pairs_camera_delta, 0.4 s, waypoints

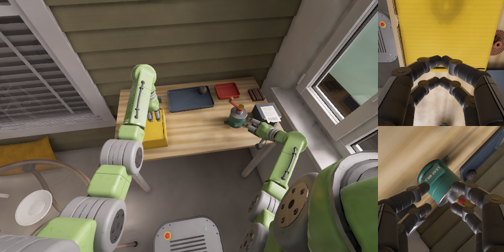R 315 -2 859, -37 -27 89, -75 -48 -45, 30, tips 18 -23 146, 18 23 146, -18 23 146, -18 -23 147. L -168 -43 816, 0 57 82, -14 -82 56, 0, tips 18 6 147, 18 -6 147, -18 -8 146, -18 4 147. Base. Camera 812, 0 -57 -82

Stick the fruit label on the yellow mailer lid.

R: position x=+58 y=-2 z=+7 rotation rx=+1.8 ry=-3.2 rz=+18.1 thumb thumb_x=+0 thumb_y=+0 thumb_z=+0 index index_x=+0 index_y=+0 index_z=+0 middle middle_x=+0 middle_y=+0 middle_z=+0 ring ring_x=+0 ring_y=+0 ring_z=+0 | L: position x=+0 y=+0 z=+0 rotation rx=-0.1 ry=+0.0 rz=+0.0 thumb thumb_x=+0 thumb_y=-3 thumb_z=-2 index index_x=+0 index_y=+5 index_z=-3 middle middle_x=+0 middle_y=+5 middle_z=-2 ring ring_x=+0 ring_y=-4 ring_z=-2 | base forward=+0 left=+0 turn_left=+0.0
